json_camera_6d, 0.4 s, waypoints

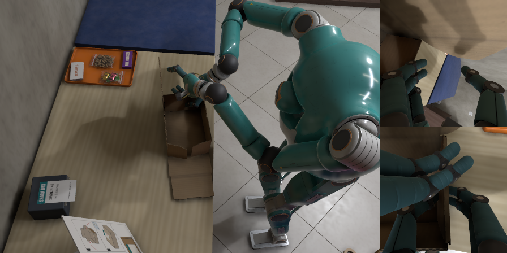R -11 -99 1457, -62 52 59, -14 -81 57, 11, tips 0 -15 144, 12 13 145, -12 12 145. L -61 -175 1395, -63 -28 73, -27 -80 -54, 66, tips 0 43 146, 12 -40 146, -12 -40 147. Base. Camera 1171, 4 -58 -81
{"right": {"position": [-0.011, -0.099, 1.457], "rotation": [-0.770, -0.272, -0.577, -0.138, -0.812, 0.567], "gripper": 0.011, "thumb": [0.000, -0.015, 0.144], "index": [0.012, 0.013, 0.145], "middle": [-0.012, 0.012, 0.145]}, "left": {"position": [-0.061, -0.175, 1.395], "rotation": [-0.732, 0.533, -0.424, -0.267, -0.797, -0.542], "gripper": 0.066, "thumb": [0.000, 0.043, 0.146], "index": [0.012, -0.040, 0.146], "middle": [-0.012, -0.040, 0.147]}, "base": [0.000, 0.000, 0.000]}

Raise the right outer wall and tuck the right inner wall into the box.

{"right": {"position": [-0.011, -0.099, 1.456], "rotation": [-0.769, -0.274, -0.578, -0.139, -0.810, 0.569], "gripper": 0.000, "thumb": [0.000, -0.001, 0.137], "index": [0.012, 0.002, 0.140], "middle": [-0.012, 0.004, 0.142]}, "left": {"position": [-0.062, -0.166, 1.405], "rotation": [-0.733, 0.533, -0.423, -0.269, -0.798, -0.539], "gripper": 0.069, "thumb": [0.000, 0.043, 0.146], "index": [0.012, -0.044, 0.147], "middle": [-0.012, -0.043, 0.147]}, "base": [0.000, 0.000, 0.000]}
